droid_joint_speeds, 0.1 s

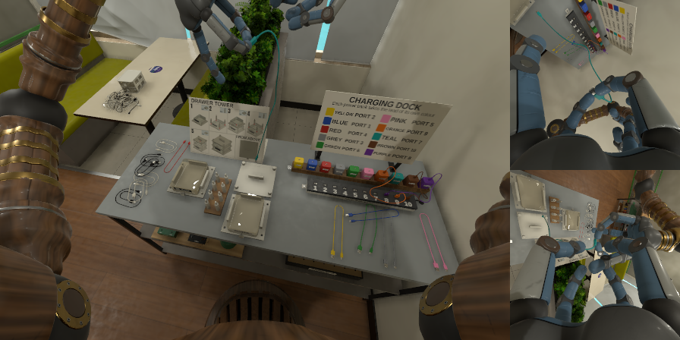R joints 46 98 -54 99 126 -84 20, 621 -65 748, 0 70 -71, 71 50 49, 56, tips 0 -38 179, 38 0 179, 0 38 179, -38 0 179. L joints 36 83 -49 105 110 -88 -108, 623 10 673, 0 -71 -70, 100 -1 1, 9, tips 0 13 163, 116 0 177, 1 -15 163, -123 0 175. Torso joints 509. Base. Head 0 54. Camera 112 -1 884, 58 0 -81, 0 -100 0

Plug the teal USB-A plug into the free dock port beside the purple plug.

[-0.05, -0.06, -0.07, 0.10, -0.10, 0.10, 0.06, 0.71, 0.000, 0.000, 0.000, 0.000, 0.000, 0.000, 0.000, 0.000, 0.000, 0.000, 0.000, 0.000, 0.00, 0.00, 0.00, 0.00, 0.00, 0.00, 0.00, 1.00, 0.000, 0.000, 0.000, 0.000, 0.000, 0.000, 0.000, 0.000, 0.000, 0.000, 0.000, 0.000, 0.001, 0.000, 0.000, 0.00, 0.00, 0.00]
